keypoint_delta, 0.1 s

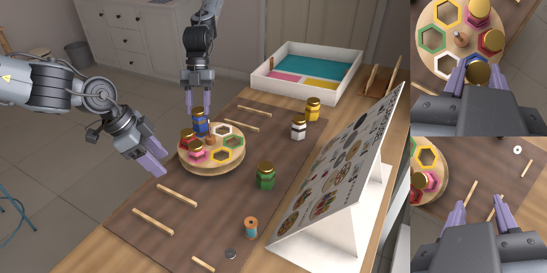R -153 450 493, 42 91 2, 6 0 -100, 50. L -73 489 755, -9 91 -40, -98 -1 20, 42. Base. Camera 1402, -6 62 79, 99 10 0

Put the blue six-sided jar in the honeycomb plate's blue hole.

R500500500 L501508500513500496488500502
